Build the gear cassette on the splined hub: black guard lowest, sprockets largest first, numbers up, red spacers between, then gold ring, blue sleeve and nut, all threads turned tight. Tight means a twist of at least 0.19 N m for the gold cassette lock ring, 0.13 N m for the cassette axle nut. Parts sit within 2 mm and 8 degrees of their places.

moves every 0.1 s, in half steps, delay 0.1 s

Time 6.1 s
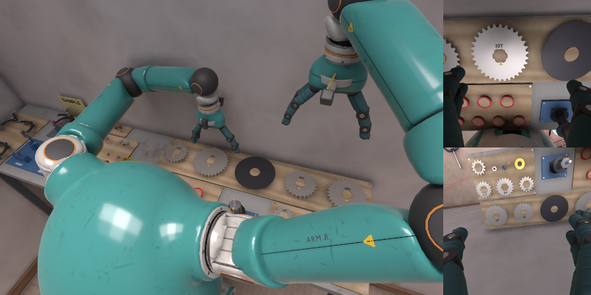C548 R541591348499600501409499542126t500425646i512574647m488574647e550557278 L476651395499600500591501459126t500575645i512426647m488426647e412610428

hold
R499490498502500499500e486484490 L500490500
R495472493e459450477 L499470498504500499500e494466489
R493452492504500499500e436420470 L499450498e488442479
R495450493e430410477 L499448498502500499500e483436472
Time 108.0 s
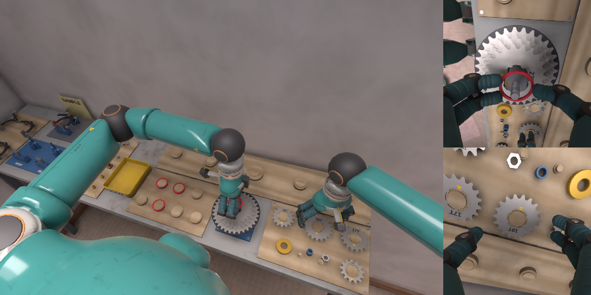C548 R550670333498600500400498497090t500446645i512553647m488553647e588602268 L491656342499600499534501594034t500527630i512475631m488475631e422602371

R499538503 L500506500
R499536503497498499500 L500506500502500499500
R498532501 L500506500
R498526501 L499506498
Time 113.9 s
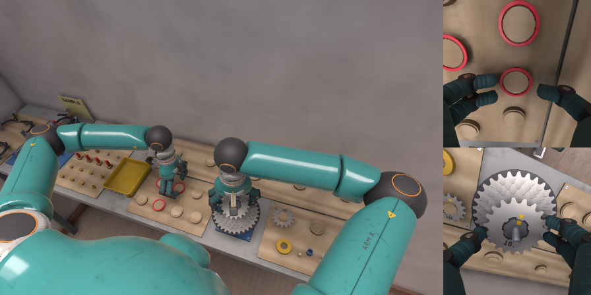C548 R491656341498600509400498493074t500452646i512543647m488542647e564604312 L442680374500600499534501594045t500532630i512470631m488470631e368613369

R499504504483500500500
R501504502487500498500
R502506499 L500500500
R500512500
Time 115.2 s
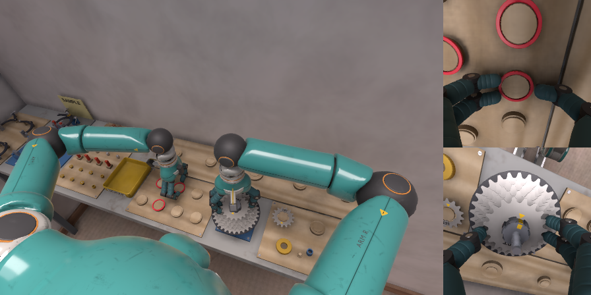C548 R491660341499600499400499493074t500451646i512543647m488542647e562606314 L442682373500600499534501594035t500527630i512475631m488475631e368614368

Rt500496500i500503500m500503500 Lt500498498i500501498m500501498
Rt500496500i500504500m500505500 Lt500497497i500502497m500502497
Rt500494500i500508500m500509500
Rt500497500m500508500 Lt500496499i500504499m500504499
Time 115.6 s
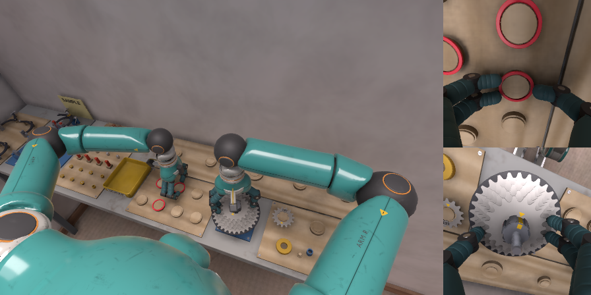C548 R491660341499600499400499493083t500447646i512547647m488546647e562606314 L442682374500600499534501594035t500527629i512475630m488474630e368614368

Rt500499500
Rt500501500
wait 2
R500498500
R500478500
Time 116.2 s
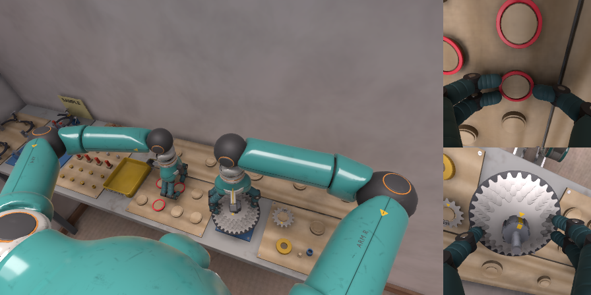C548 R491660341499600499400499493090t500446646i512553647m488553647e562606314 L442682374500600499534501594035t500527630i512475631m488474631e368614368

R502454499
R509430497500502500500 L500496500
R525420493498504501500 L502488499
R559444487500512500500 L502476499
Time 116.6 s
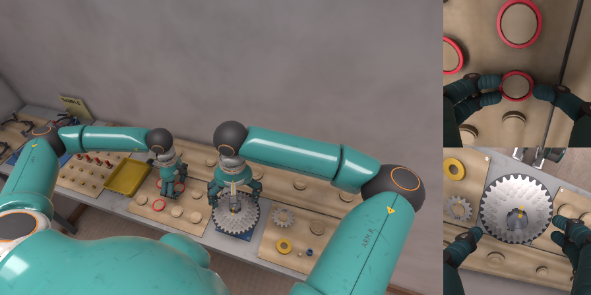C548 R493648341499600500400499494090t500446646i512553647m488553647e562600314 L442681374500600499534501594035t500527630i512475631m488475631e368613368

R589478480500518500500 L505466496
R602502477500520500500 L526450484e523472511
R603512479500518500500 L547438472
R602524482500516500500 L561434463
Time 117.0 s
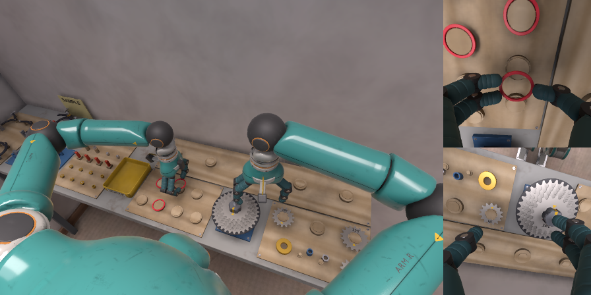C548 R512644337498600500400498507090t500446646i512553647m488553647e574596300 L446672371500600499534501594035t500527630i512475631m488475631e370609370

R598538481500514500500e548502410 L565436457498500501500
R596542482500512500500 L567436456
R596542482499512498500 L569436456
R596542484501514497500 L570434457
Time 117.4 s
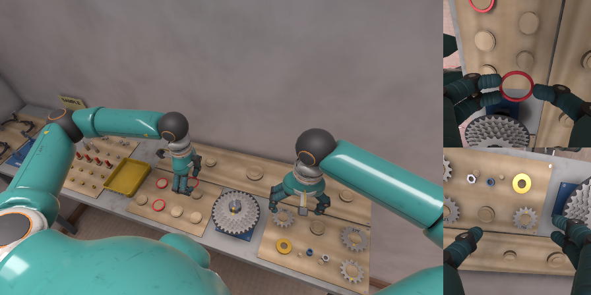C548 R533652332497600500402497518090t500446646i512553647m488553647e585597280 L460658362499600499534501594035t500527630i512475631m488475631e385604374

R596544482502512499500 L569438456
R594542483502512499500 L573444454
R596542482502512499500 L576454451
R594542483500512500500 L581476449
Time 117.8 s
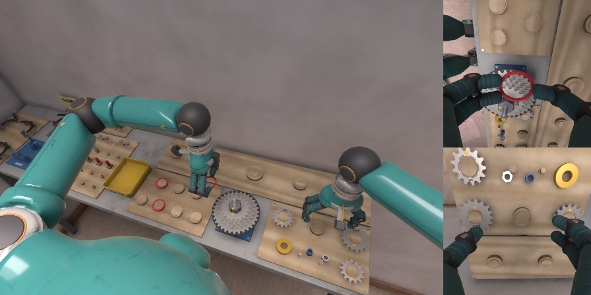C548 R554661328497600501404497527090t500446646i512553647m488553647e589596263 L476645352499600499534501594035t500527630i512475631m488475631e403597375

R587538483499512498500 L581502449
R568530488501508497500 L557532464
R544520492502506499500 L528552483
R520508497 L509548495
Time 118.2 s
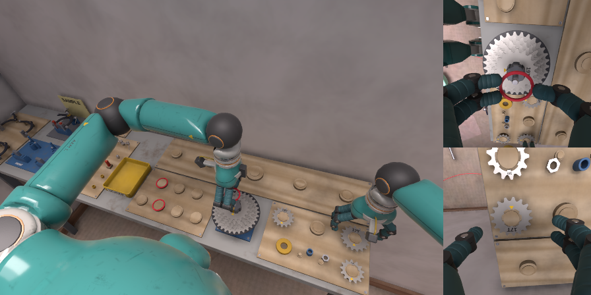C548 R571669325498600501406497534090t500446646i512553647m488553647e590595253 L490647343499600499534502594035t500527630i512475631m488475631e421596371

L502534499
L500526500
L500520500
L500512500
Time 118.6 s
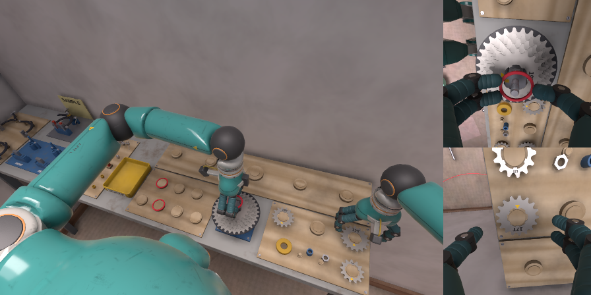C548 R573669324498600501406497535090t500446646i512553647m488553647e590595252 L491655342499600499534501594035t500527630i512475631m488475631e422601371

hold
hold
hold
R498518501497502499500t500502500i500499500m500499500 L497502499
R498534501497506499500t500506500i500497500m500496500 L497506497
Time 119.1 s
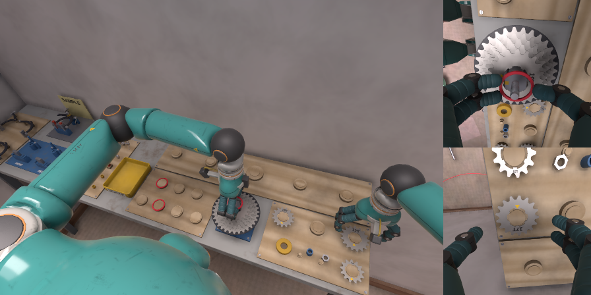C548 R573669324498600501406497535090t500446646i512553647m488553647e590595252 L491656342500600499534501594035t500527630i512475631m488475631e422602371

R498540501498506501500t500502500i500499500m500499500 L497508499
R498538501498504501500t500504500i500497500m500497500 L500506500
R498532501t500501500i500498500e500510511 L500504500
R500526500i500498500 L500506500
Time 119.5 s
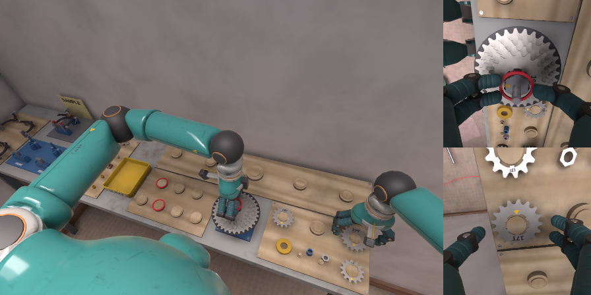C548 R572677325498600499408498538084t500450646i512551647m488551647e590599254 L490657342500600499534501594035t500527630i512475631m488475631e422603371

R500512500t500499500 L500508500
Rt500502500i500497500m500497500 L500512500
R500500500t500499500i500499500m500500499 L500514500
Ri500501500m500501500 L500514500
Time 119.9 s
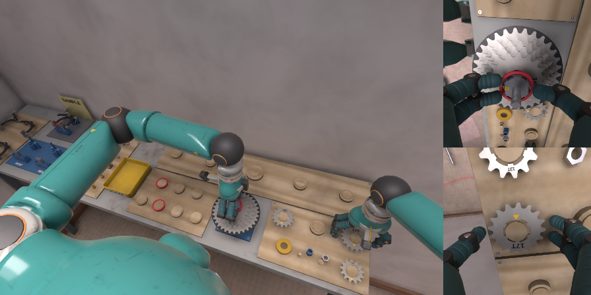C548 R572681324498600499408498539081t500450646i512549647m488549647e590600255 L490659342500600499534501594035t500527630i512475631m488475631e422604371

Rt500499500i500501500 L500512500
L500508500
hold
hold
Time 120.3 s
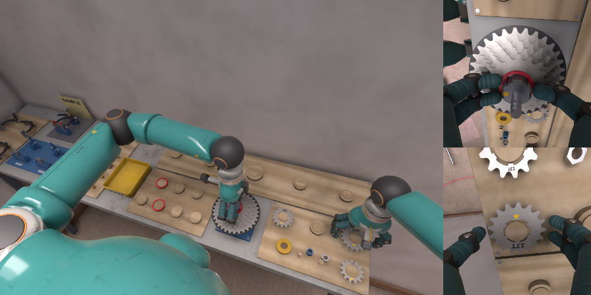C548 R572681325498600499408498539082t500450646i512549647m488550647e590600255 L490661342500600499534501594035t500527630i512475631m488475631e422605371

Rt500505500i500496500m500496500 Lt500497499i500502499m500503499
Rt500512500i500488500m500488500 Lt500499500i500501500m500501500
R501498502m500488500 Lt500501500i500499500m500499500
Rt500508500i500495500m500490500 Lt500502500i500498500m500497500
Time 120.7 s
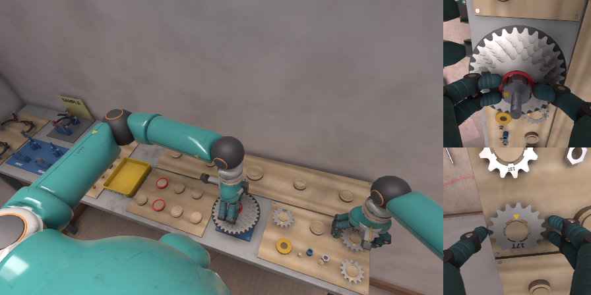C548 R572681324498600499408498539073t500455646i512544647m488545647e590600255 L490662342500600499534501594035t500527630i512475631m488475631e422605371

Rt500497500i500497500m500498500 Lt500504500i500496500m500496500
Rt500501500i500495500m500496500 Lt500504500i500495500m500496500
Rt500505499i500494499m500495499
hold
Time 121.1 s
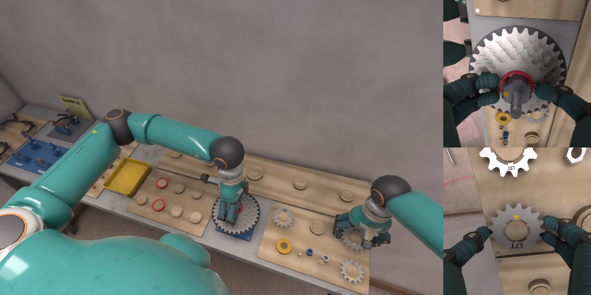C548 R572680325498600499408498539068t500455646i512540647m488540647e590600255 L490661342500600499534501594041t500530630i512472631m488471631e422605371

Rt500507499i500495499
Rm500496500
Ri500495500 L500496500
L500478500
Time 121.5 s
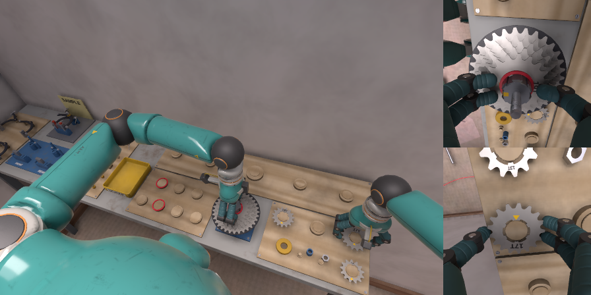C548 R572680325498600499408498539066t500456645i512540646m488539646e590600255 L490661342500600499534501594044t500531630i512469631m488470631e422605371

L500456500
R500494500 L496430501
R500486500 L486416503
R496474499 L455434510
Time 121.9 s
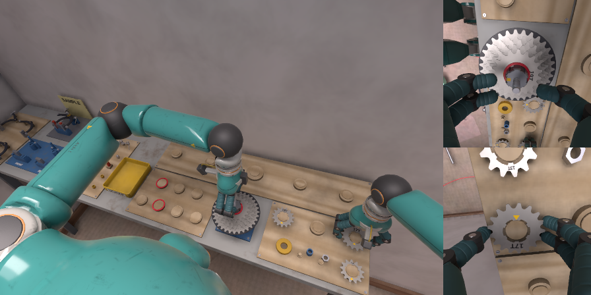C548 R572680325498600499408498539066t500457645i512540647m488539647e590600255 L490650342500600499534501594044t500531630i512469631m488470631e422600371

R488462502 L421464518
R460454508 L406498524500500500500
R430448513502500499500 L403522525
R412450515502498499500 L408540523
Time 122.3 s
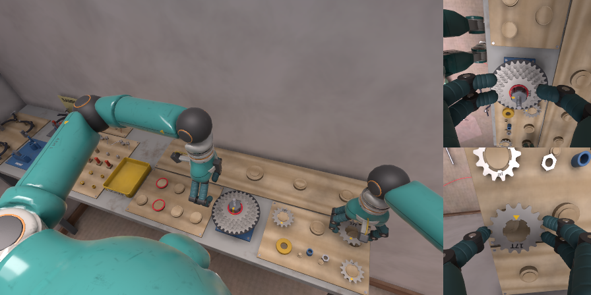C548 R566671326498600500408498539066t500457645i512540647m488539647e590597255 L473644346500600499534501594044t500531630i512469631m488470631e407596374

R406452517502498499500 L412548522
R402452519502498499500 L412552522
R402450519504498501500 L412554522
R404452518504498501500e483496570 L414554521
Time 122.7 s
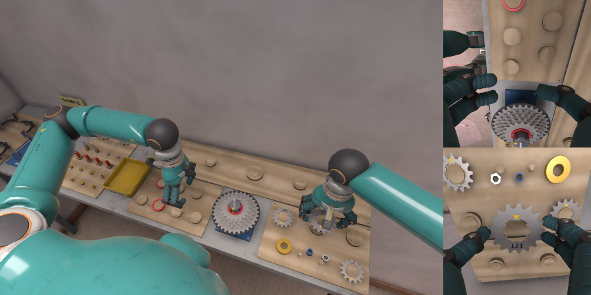C548 R546660330500600502407499537066t500457645i512540647m488539647e589598265 L453655351500600499534501594044t500531630i512469631m488470631e385601374

R404454516e478494578 L412554522
R402452517502498499500 L414552521
R404454518 L422546520
R402458519503498501500 L440536516
